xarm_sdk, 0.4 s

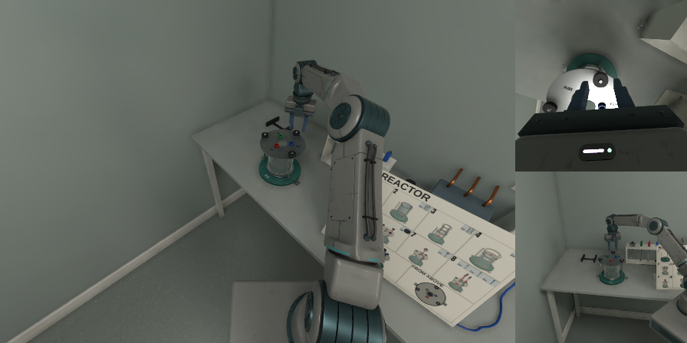R 731 -11 205, 0 -2 -100, -34 -94 2, 42. Base. Camera 2 151 734, 67 0 -74, 1 -100 0
arm.set_servo_cartesian([731.1, -11.2, 204.8, 179.1, -0.5, -19.8])
arm.set_gripper_position(325)
base.move(0.0, 0.0, 0.0)

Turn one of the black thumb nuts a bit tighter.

arm.set_servo_cartesian([731.6, -11.4, 182.3, 179.1, -0.5, -19.8])
